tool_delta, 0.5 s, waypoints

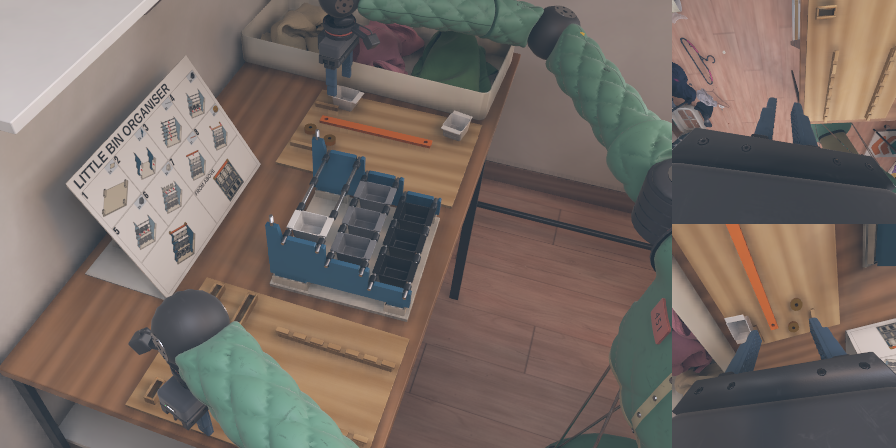R 3 933 1317, 0 100 0, -42 -1 -91, 68. L -170 878 468, 0 100 0, 60 1 80, 22. Camera 1105, 0 73 69, 100 0 0

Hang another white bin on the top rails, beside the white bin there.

R462375592500500505500 L500500500500500500500
